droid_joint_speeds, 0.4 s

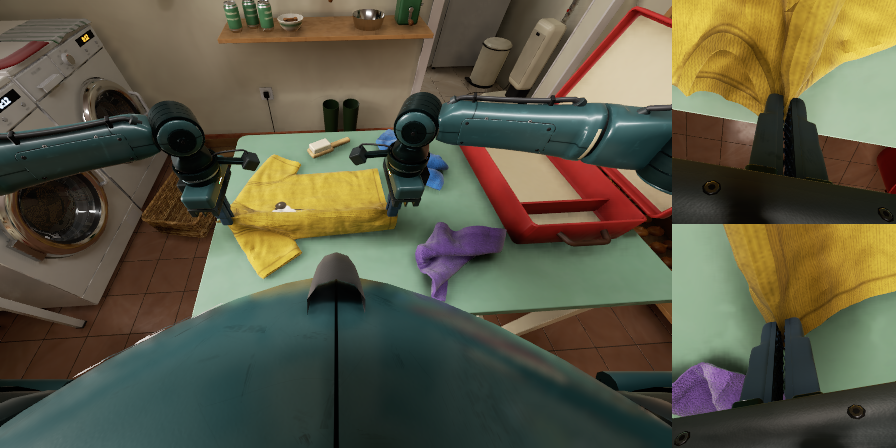R joints 85 35 -97 102 84 -81 -26, 445 -121 72, 0 1 -100, 100 6 0, 4. L joints 80 54 -92 110 82 -83 -30, 423 230 72, -1 0 -100, -100 -5 1, 4. Torso joints 378. Base. Head 0 54. Camera 102 0 496, 58 0 -81, 0 -100 0

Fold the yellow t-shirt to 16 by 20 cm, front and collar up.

[0.15, 0.08, 0.07, 0.23, 0.13, -0.13, 0.12, 0.96, 0.13, 0.10, 0.10, 0.22, 0.14, -0.17, 0.10, 0.97, 0.006, 0.000, 0.000, 0.000, 0.00, 0.00]
